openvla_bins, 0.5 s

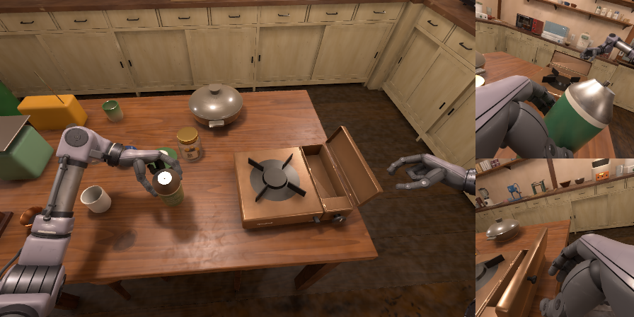R 442 54 639, -75 40 52, 1 -78 63, 35, tips 15 22 124, 23 72 125, 5 72 125, -11 40 66, -27 38 59. L -198 71 637, 54 84 11, -76 54 -36, 59, tips 14 -11 125, 24 -85 125, 5 -84 125, -12 -43 55, -28 -40 51. Base. Head 14 52. Camera 1406, 0 -62 -78

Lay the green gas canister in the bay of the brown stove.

128 128 128 128 128 128 94 128 128 128 128 128 128 128 128 128 128 128 128 128 128 128 193 83 146 183 109 164 118 128 128 128 128 128 128 128 128 128 128 128 128 128 128 128 128 128 128 128 128
